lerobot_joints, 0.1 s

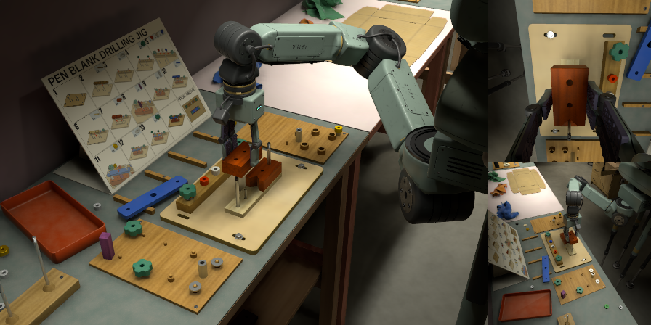R joints 55 109 -65 113 -61 104 -24, 613 49 995, 0 0 -100, 100 1 0, 46. Torso joints 584. Base. Camera 58 920 1668, 44 -70 -56, -86 -52 -3
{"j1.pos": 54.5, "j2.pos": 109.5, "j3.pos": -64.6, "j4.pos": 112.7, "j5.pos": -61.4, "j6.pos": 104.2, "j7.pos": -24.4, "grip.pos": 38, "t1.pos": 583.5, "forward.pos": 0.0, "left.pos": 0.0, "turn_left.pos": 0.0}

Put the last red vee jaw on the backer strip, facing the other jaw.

{"j1.pos": 54.6, "j2.pos": 108.8, "j3.pos": -65.4, "j4.pos": 113.5, "j5.pos": -62.1, "j6.pos": 103.5, "j7.pos": -24.1, "grip.pos": 30, "t1.pos": 583.5, "forward.pos": 0.0, "left.pos": 0.0, "turn_left.pos": 0.0}
